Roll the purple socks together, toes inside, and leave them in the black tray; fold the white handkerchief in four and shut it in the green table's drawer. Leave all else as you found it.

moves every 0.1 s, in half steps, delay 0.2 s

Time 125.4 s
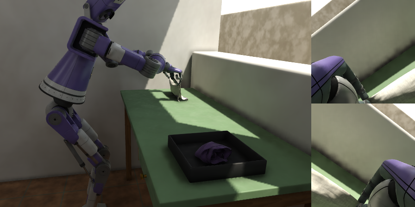C516 R538579648528596506594472520000t516540623i516555624m506545562r490543556e492541566 L526578711527596506406527481000t516460623i517446623m507455563r490457555e418546709

R426558483500500494500e469554484 L425556485500500492500
R427554485500500492500e469550486 L427552485500500492500
R425558485502500492500e470546488 L426558483501500494500
R433546487502500492500 L430552484501500494500
R441536487 L433544487501500494500
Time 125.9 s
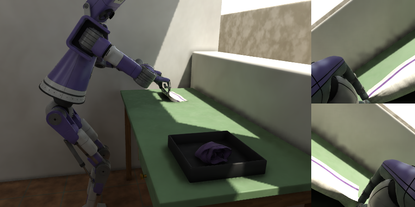C516 R519593645534594507592465519000t516540623i516555624m506545562r490543556e486553561 L507592707534594507408534481000t516460623i517446623m507455563r490457555e397547709

R449528489 L441536489
R457518491 L453524490
R463516492 L459516491
R465514493e490510499 L461514492
R476508496e496504501 L472508495
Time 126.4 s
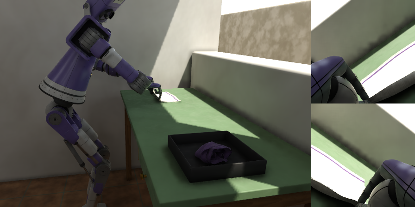C516 R505601642536593508591463519000t516540623i516555624m506545562r490543556e480560559 L493600704537593508409538481000t516460623i517446623m507455563r490457555e381550704

R490500498i502490497 Lt501493498i501507498
Rt500505498i501494498m500500502r500499502 Lt500495499i500505499
R500500500t500497500i500501500m500499507r500498506 L500500500t500496499i500504499
R498498500t499492501i498507501m500500507r500499507 L498500500t500498499i500501499m500500502r500501502
Rt499491502i498508502m500499509r500500507 Lt500504501i499496501m500500504r500501505
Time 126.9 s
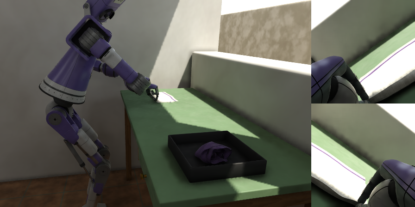C516 R501602641536593508591463519000t516540623i517554624m506545563r490542557e478562558 L488602703537593508409537481000t515461623i517446624m507455563r490457555e375550701

Rt500494501i499506501r500499505 L498498500t500507501i499492501m500502508r500504507
Lt500507502i499492502m499501509r500503507
L500500500t500505501i499496501r500501506
Lt500502500m500500502
Lm500500501
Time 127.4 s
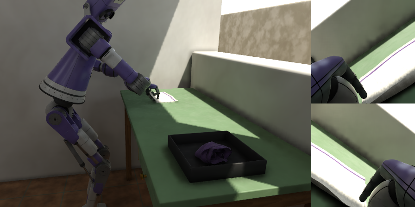C516 R501602641536593508591463519006t515532624i515562625m507543574r490540566e478562559 L488602703536593508409537481005t515467625i516438625m506457572r490461564e375550701

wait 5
L500498498
hold
hold
hold
Rt500497500i500503500 Lt500503500i500497500
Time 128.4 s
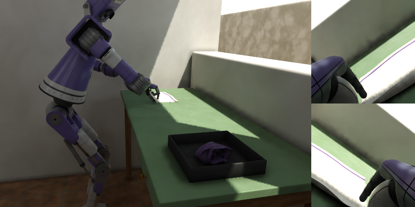C516 R501602641536593508591463519006t515531624i515562625m507543574r490540566e478562558 L488601702536593508409537481006t515469624i515438626m506457574r490460566e375550701

R498500500
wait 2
R498492500499500504500t500498500i500502500 L498492500499500506500t500502500i500497500
R498480500497500514500 L496480499497500514500
R498468500496500522500t500496500i500504500 L496468499495500521500t500504500i500496500
R498466500496500524500 L498466500496500524500t500503500e536426553
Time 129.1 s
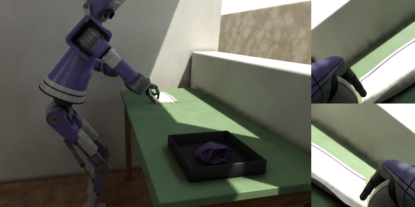C516 R500601641535593507591464519011t515528624i516565625m507543574r490540566e478562558 L488601702535593508409536481011t515472624i516435625m506457574r490460566e375549702

R505460497495500526500 L506460500495502526500
R518450492494502530500 L518452501494504531500
R528454470497502526500t500498500i499502500e526476478 L523458498495512528500t500501500i499499500
R529468435502502517500e522484438 L520472493498524516500
R528480406506504508500t500498500i500502500e512492404 L516490486500536506500t500502500i499499500
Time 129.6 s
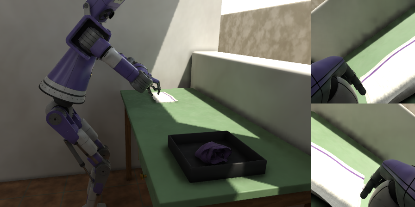C516 R501592640514599504597485520016t515525624i516569625m507543574r490540566e482558559 L488592702514599503403515481016t515475624i516431625m506457574r490460566e386530715

R528484398509506504500e501494391 L517494482502540500500t500501500i500499500
R531488396507506504500t500497500i500502500e494488389 L519498482502540500500t500502500i500498500
R531488396507506504500e488484387 L519498482500540502500t500501500
R530488400507506504500t500497500i500503500e481478390 L517498484501538502500t500502500i500498500
R529488396509506504500i500502500e475472388 L517500482501540502500
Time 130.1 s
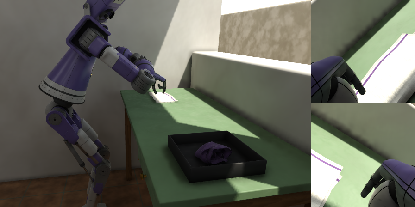C516 R508586618506600508599493516020t515522624i515571625m507543574r490540566e484554536 L493588699507600501401507510018t515477624i515430625m506457574r490460566e394525718

R528486398509506504500t500498500i500503500e468464391 L517498482501540502500i500499500
R529488396507506504500e461460395 L517498482500540502500
R530486398507506504500t500497501i500502500e458452400 L517496482502540500500t501501500i500499500
R530488398509506504500e452446405 L517500482501540502500
R531486396509506504500t501497500i500502500e447440410 L517498482501540502500t500502500i500498500
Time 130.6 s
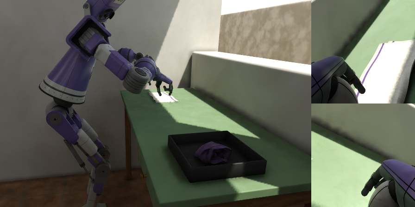C516 R515582592503599516599496510025t515519624i515575625m507543574r490540566e477547507 L497587694505600499410505543021t515478624i515428626m506457574r490460566e401533716

R531486394509506504500e444434420 L519496482501540502500
R531488396507506504500t500498500i500503500 L517498482501540502500t500502500
R531488396507506504500 L519498482501540502500
R523490419507504504500 L517498484502538500500i500499500
R511494457 L519498484502538500500t500501500
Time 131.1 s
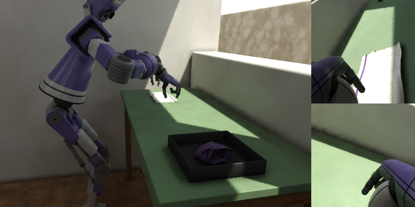C516 R523579566500597523600499505030t515515624i515578625m507543574r490540566e464531486 L501587689503600499431503572024t515480624i515426626m506457574r490460566e412540713

L517500484501538502500t500502500i500498500
L519498482501540502500
L519498482501540502500
L517498482501538502500
L514498485501530502500
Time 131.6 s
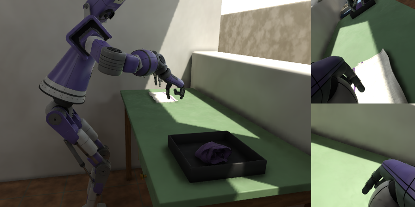C516 R526577555499597526600500503032t515514625i515579625m507543574r490540566e458524480 L506586685501600499460502592027t515482624i515424626m506457574r490460566e426544708

L506498493502516500500
hold
hold
hold
R496510547496502499500t500499500i500501500
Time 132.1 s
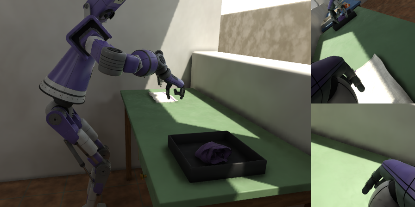C516 R526577555499597526600500503032t515514625i515579625m507543574r490540566e458524480 L508586682500600500480500598027t515483624i515424626m506457574r490460566e435543704

R491518593492504500500t500498500i500502500
R487520621489504501500e579584586 L502502500
R490518619488506499500t500498500i500502500e576572598
R488520619488506499500e572566612
R489520615490504499500t500498500
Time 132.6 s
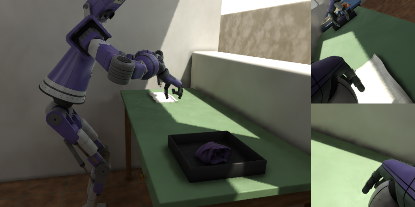C516 R525580570499598522600501501034t515513625i515581625m507543574r490540566e468535490 L508586682500600500480500598027t515483624i515424626m506457574r490460566e435543704

R487522614489504501500i500501500
R488520617490504499500t500498500i500502500
R489520615490504499500e537528627
R489520615490504499500i500502500e529518629
R487520616490506499500t500499500e519512633
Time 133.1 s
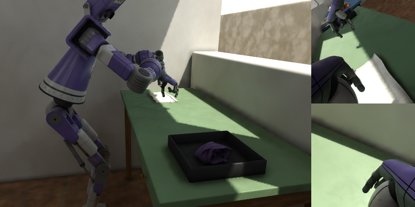C516 R522586599500599512600501497037t515511625i515583625m507543574r490540566e483550521 L509586682500600500480500598027t515483624i515424626m506457574r490460566e435543704

R487520614490506499500t500498500e508506630
R487522616490504499500i500501500e499500632
R489518609492504500500e491492624
R492510570
R497504528498500500500
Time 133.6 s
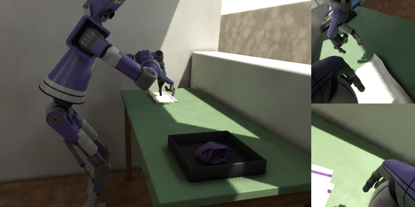C516 R519591629500600502600500492040t515509625i515585625m507543574r490540566e487552554 L509586682500600500480500598027t515483624i515424626m506457574r490460566e435543704

R500502500
hold
hold
hold
R508532518
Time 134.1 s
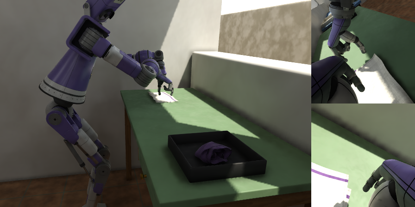C516 R518592637500600499600500491041t515508625i515585625m507543574r490540566e486551564 L509586682500600500480500598027t515483624i515424626m506457574r490460566e435543704

R514560533
R511558528
R504536509
R500524500
R500520498
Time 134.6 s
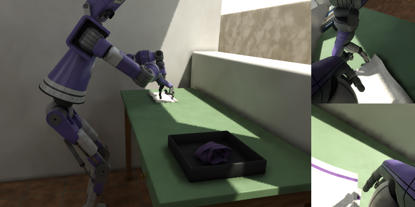C516 R520602642500600499600500491041t515508625i515585625m507543574r490540566e482554569 L509586682500600500480500598027t515483624i515424626m506457574r490460566e435543704

R500514500
Rt500498500i500503500
R497506497t501498500
R495506497500498500500t501496500i500503500
R492506498500496500500t501494500i500503500
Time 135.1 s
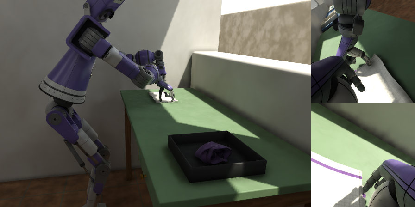C516 R520604642500600500600500491042t514508624i515587625m507543574r490540566e482554569 L509586682500600500480500598027t515483624i515424626m506457574r490460566e435543704

R492506498500496500500
R492506498500496500500t500492499i500504500
R492506498498496500500t500493499
R492506498498496500500t500491499i500506500
R492506498500496500500
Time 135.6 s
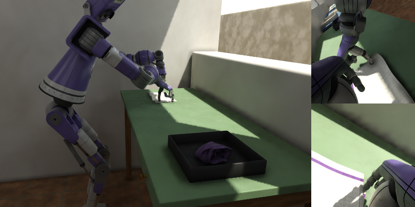C516 R518604641499600500600501494050t516502624i515591625m507543574r490540566e482555568 L509586682500600500480500598027t515483624i515424626m506457574r490460566e435543704

R492506498500496500500t499492500i500507500
R494504499500496500500
R495504497t500494499i501507499
R493506496500496500500t500494498i501507498
R492506498500496500500i501506498
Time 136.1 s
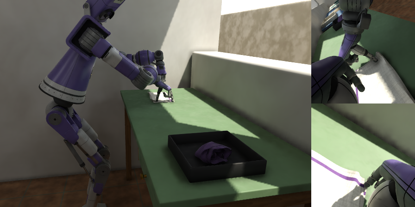C516 R517605641500600500600500497064t515492624i515599626m507543574r490540566e482556566 L509586682500600500480500598027t515483624i515424626m506457574r490460566e435543704

R492504498500496500500t499495498i500506498e505498495
R492504498498496500500t499496498
R494502499498496500500i499500500
Rt500500499i500496501
R498496500t500503501i500495502
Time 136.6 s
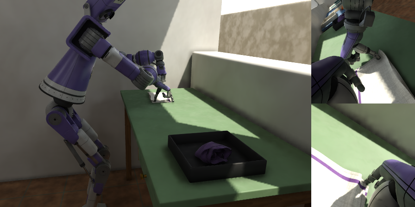C516 R515605641500600500600500501075t515486622i515608623m507543574r490540566e482556565 L509586682500600500480500598027t515483624i515424626m506457574r490460566e435544704

R499474496t500506503
R500448492t500508503i500493502
R500436477i500495501
R497438464500502500500t501506501
R495442455t500506500i500496500e520484462
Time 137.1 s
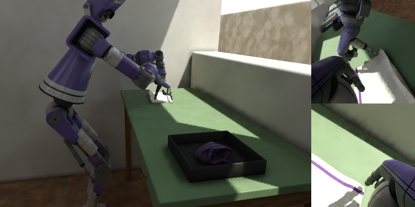C516 R515597639500600500600500501062t515494624i515599626m507543574r490540566e485554563 L509586682500600500480500598027t515483624i515424626m506457574r490460566e435543704

R496446458t500504501i500497501e518482463
R499464471500502502500t500509501i500491501m500500498r500501498
Rt500501500i500501500m499500500r500500501
Rt500506500i500496500m500500499r500500499
Rt500497499i500503499m500500501r500500501
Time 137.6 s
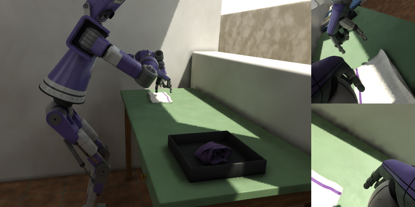C516 R514586630500600500600500500051t515502625i515592627m506543573r490541565e488551556 L509586682500600500480500598027t515483624i515424626m506457574r490460566e435543704

Rt500501500i500499500 L499506496
Rt500496499i500502499m500500501 L497538472500508500500
Ri500501499 L494572451500516500500
L494586453500514500500
Rt500499500 L497574472500508500500
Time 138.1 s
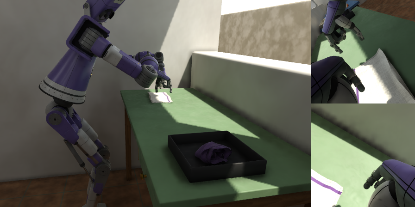C516 R514586631500600500600500500052t515501624i515593626m506543574r490540566e488551556 L508591679500600500483500599027t515483624i515424626m506457574r490460566e435545703

L497552489
L499530496
L500512500
hold
Lt500496500i500503500
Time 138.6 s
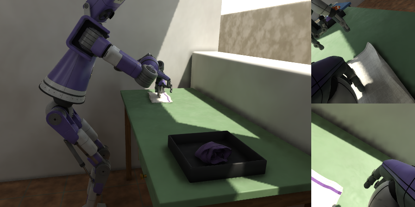C516 R514586630500600500600500500054t515499624i515594625m506543574r490540566e488551556 L507604673501600499489501599028t515483624i516424625m506457574r490460566e436551698

Lt501490499i501509499m500500498r500499498
Lt501483497i501515497m500500497r500500497
Lt501483497i501517497m500500497r500500497
R500500500 Lt501486497i501513497m500500497r500500497
Lt500495500i500505500m500500497r500500497
Li500502500m500500497r500500497
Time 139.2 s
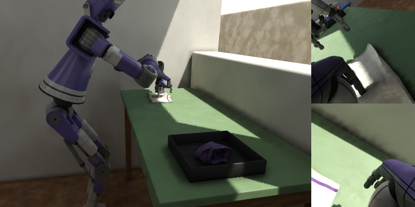C516 R514586630500600500600500500054t515499624i515594625m506543574r490540566e488551556 L508605673501600499489501599007t516469622i516437623m506457571r490460563e436551698

Lt500502501i500499501m500500497r500500497
Lt500500501i500500501m500500497r500499497
Lt500502501i500499501m500500497
Lt500497500i500504500m500499498r500499499
Lt500494499i500506499r500499499
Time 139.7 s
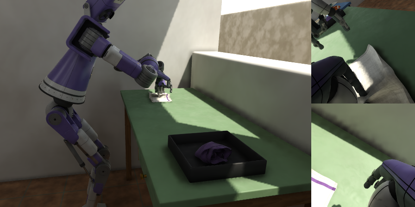C516 R514586630500600500600500500054t515499624i515594625m506543574r490540566e488551556 L508605673501600499489501599000t516464622i517442623m506457566r490460559e436551698

Lt500491497i501509497m500499499r500499499
Lt501491497i502510497m500499499r500499499
Lt501492497m500499499r500499499
hold
Lt501491497i501510496
hold
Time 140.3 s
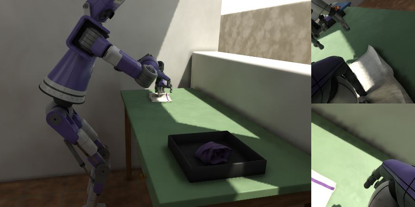C516 R514586630500600500600500500054t515499624i515594625m506543574r490540566e488551556 L508605673501600499489501599000t516461622i517445623m506455563r490457556e436551698

Lt501490497
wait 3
L500500502
L500488502
L500470500
L500452500
L500442500
L500440502
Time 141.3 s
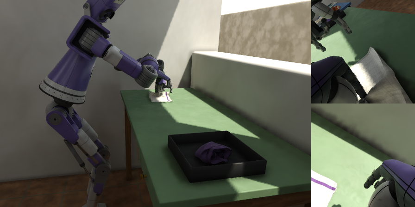C516 R514586630500600500600500500054t515499624i515594625m506543574r490540566e488551556 L507599673500600500489500599000t515460622i516445623m506455563r490457556e436550700

L500456500
L500478500
L500494500
hold
hold
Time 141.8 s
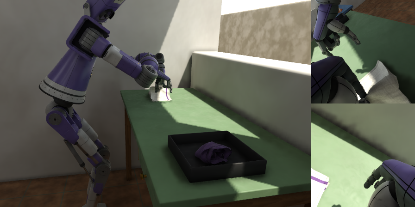C516 R514586630500600500600500500054t515499624i515594625m506543574r490540566e488551556 L507590673500600500489500599000t515460622i516445623m506455563r490457556e436547701

L500454500
L500408500e510464519
L500384500
R500500498502500499500t500503500i500497500 L498394500
R498496491513502499500t500506501i500494501 L498412501500490500500
R495496480525504498500t500503500i500497500 L496430501500480502500
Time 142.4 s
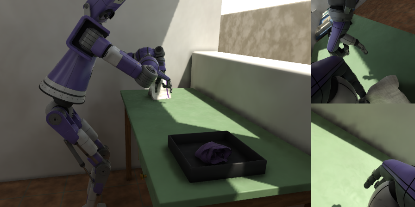C516 R514586630500600500600500500054t515499624i515594625m506543574r490540566e488551555 L507573673501600500489500599000t515460622i516445623m506455563r490457556e438539705

R492494475533506498500t500502500i500497500 L494446500500472502500
R492494475535506499500t500506500i500493500m500500499r500500499 L492454500500472500500
R493494478535506499500t500503500i500496500m500500501r500500501 L491458502500472500500
R494496476533506498500t500504500i500495500e476516432 L493462502500472500500
R494496476533506498500t500503500m500500501r500500501e474514431 L496476501500482500500
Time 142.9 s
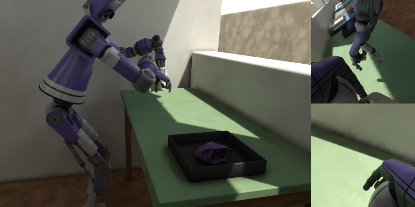C516 R512585626501597524600500496043t515506625i515585626m506543574r490540565e483557541 L506556674500600500470500595000t515460622i516445623m506455563r490457556e435535709

R492496475533506498500t500503500i500495500e469514434
R493496478533506498500t500503500
R493494478532504498500t500503500
R495498486521502499500t500503500
Rt500499500i500499500
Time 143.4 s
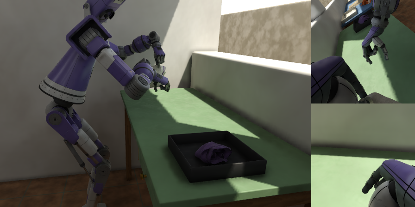C516 R511583622505587549600500491037t515510625i515580625m506543575r490540567e477560527 L505552674500600500460500592000t515460622i516445623m506455563r490457556e433534710

R500500500t500504500i500494500m500500499r500500499
Rt500501500i499500500
Rt500504500i500497500
Rt500501500i500503500
hold
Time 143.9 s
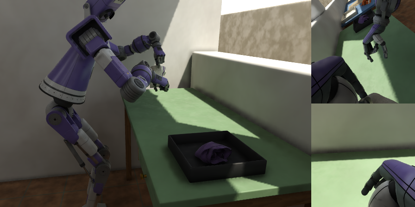C516 R510583620506582557599500490031t515514625i515576626m506543574r490540566e474561522 L505552674500600500460500592000t515460622i516445623m506455563r490457556e433534710

B500500498
B500499492
B501498483
B501496474
B501495466
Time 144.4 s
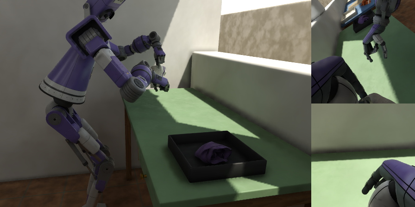C516 R511583619506582557599500489031t515515625i515579626m506543574r490540566e473561522 L506552673500600500461500592000t515460622i516445623m506455563r490457556e434534709

B501494458
B501494451
B501493444
B501492437
B501491432
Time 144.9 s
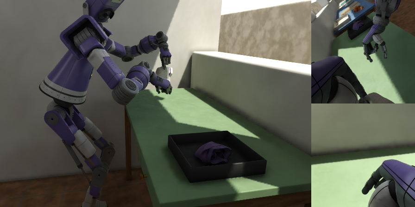C516 R514583600514582555597500474031t515515625i515579626m506543574r490540566e461561507 L517552654500600500475500597000t515460622i516445623m506455563r490457556e455534699

B502490426
B502490421
B502489419
B501489415
B501489414
